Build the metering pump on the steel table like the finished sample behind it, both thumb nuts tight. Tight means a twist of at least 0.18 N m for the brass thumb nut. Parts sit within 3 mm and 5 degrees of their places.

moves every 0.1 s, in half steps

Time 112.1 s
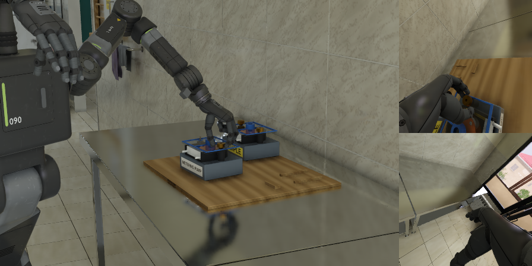C513 R431537549500600500576500435096t515488623i521606624m504606625r487607622l472604602e352534540 L516620727499600500402499522029t515475625i524431625m506431625r490460566l479461560e442524770

L500498498500416500500
L502496496502400500500
L502496494502388500500
L502498496502382500500
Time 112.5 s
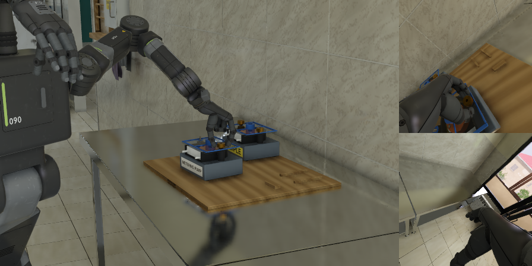C513 R431537549500600500576500435096t515488623i521606624m504606625r487607622l472604602e352534540 L516619727500600499411499454029t515476625i524431625m506431625r490460566l479461560e448537773

L500500498502384500500
L496500498502420502500
L496500498502464502500
hold
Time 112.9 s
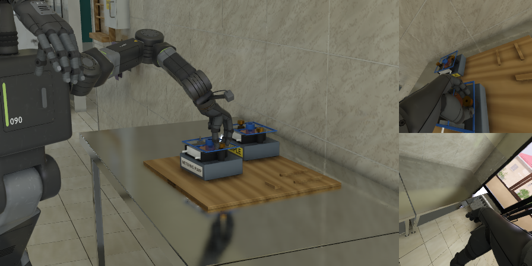C513 R432537549500600500576500435096t515488623i521606624m504606625r487607622l472604602e352534540 L517619727500600500442500419029t515476625i524431625m506431625r490460566l479461560e460547769

hold
hold
hold
Lt500497500i500502500m501501501
L498498498500504500500t500494500i500505500m501504501
